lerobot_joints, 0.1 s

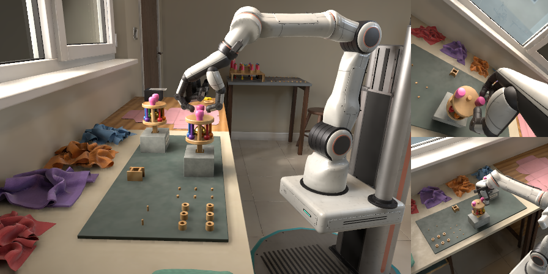R joints -5 -16 108 -39 67 16, 533 -6 187, -2 0 -100, 91 -41 -2, 19, tips 24 38 154, 24 94 156, 9 62 100, -14 58 88, -31 57 79. Torso joints 244. Base. Camera 745 937 410, -23 -93 -30, -97 23 1
{"j1.pos": -4.8, "j2.pos": -16.5, "j3.pos": 108.4, "j4.pos": -38.7, "j5.pos": 67.4, "j6.pos": 16.4, "grip.pos": 14, "thumb_x.pos": 24.3, "thumb_y.pos": 38.3, "thumb_z.pos": 154.3, "index_x.pos": 24.1, "index_y.pos": 94.3, "index_z.pos": 156.2, "middle_x.pos": 9.0, "middle_y.pos": 62.4, "middle_z.pos": 99.6, "ring_x.pos": -13.9, "ring_y.pos": 57.8, "ring_z.pos": 88.1, "little_x.pos": -30.9, "little_y.pos": 56.8, "little_z.pos": 79.0, "t1.pos": 244.1, "forward.pos": 0.0, "left.pos": 0.0, "turn_left.pos": 0.0}

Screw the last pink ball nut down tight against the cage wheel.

{"j1.pos": 1.1, "j2.pos": -17.9, "j3.pos": 109.7, "j4.pos": -22.9, "j5.pos": 60.9, "j6.pos": -5.5, "grip.pos": 13, "thumb_x.pos": 24.4, "thumb_y.pos": 38.5, "thumb_z.pos": 154.3, "index_x.pos": 24.1, "index_y.pos": 93.6, "index_z.pos": 156.6, "middle_x.pos": 9.0, "middle_y.pos": 61.9, "middle_z.pos": 104.4, "ring_x.pos": -13.9, "ring_y.pos": 57.9, "ring_z.pos": 91.7, "little_x.pos": -31.0, "little_y.pos": 57.6, "little_z.pos": 81.7, "t1.pos": 244.2, "forward.pos": -0.1, "left.pos": 0.0, "turn_left.pos": 0.0}
